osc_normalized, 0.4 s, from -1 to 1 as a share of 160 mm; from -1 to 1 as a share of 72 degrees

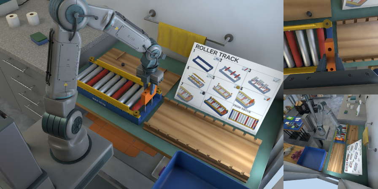R 444 -124 144, 0 0 -100, 0 -100 0, 21. Base. Camera -247 -539 912, 59 39 -70, 56 -83 1

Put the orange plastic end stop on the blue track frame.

[0.001, -0.001, -0.050, 0.000, 0.000, 0.000, 1.00, 0.000, 0.000, 0.000]
